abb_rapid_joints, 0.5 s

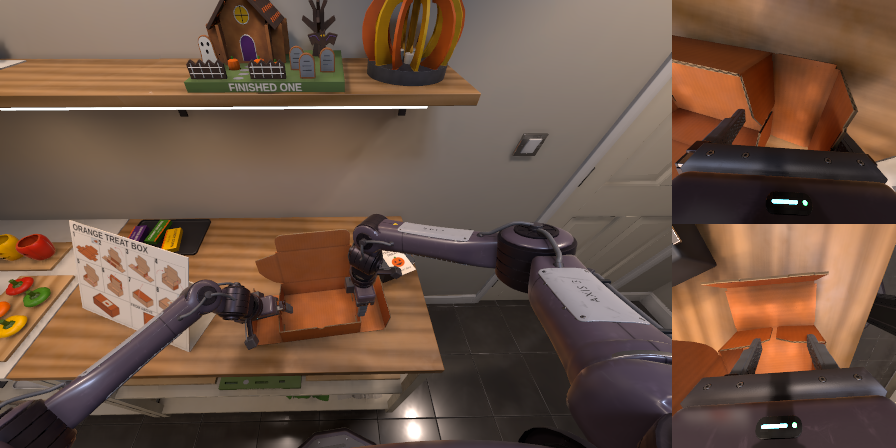R joints 69 26 -98 76 -68 -12 47, 483 -120 80, -3 2 -100, -100 -2 3, 65. L joints 27 37 -51 84 -49 -34 100, 494 146 36, 26 -24 -94, -2 97 -25, 110. Torso joints 932. Base. Head -7 46. Camera 133 -7 785, 69 -9 -72, -12 -99 0
T_ROB_R: MoveAbsJ [68.6,26.3,-97.8,75.6,-68.1,-12.2,46.8], vmax, fine, tool0;
T_ROB_R: g_MoveTo 65.0;
T_ROB_L: MoveAbsJ [26.7,37.0,-51.0,83.8,-49.2,-34.4,100.0], vmax, fine, tool0;
T_ROB_L: g_MoveTo 110.0;
Set_torso [932.1];
Set_base [0.0,0.0,0.0];
Set_head [-7.0,45.8];

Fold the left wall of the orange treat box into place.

T_ROB_R: MoveAbsJ [67.9,25.8,-98.2,74.5,-67.2,-12.3,46.3], vmax, fine, tool0;
T_ROB_R: g_MoveTo 66.2;
T_ROB_L: MoveAbsJ [25.6,39.6,-47.5,87.4,-52.0,-30.4,102.1], vmax, fine, tool0;
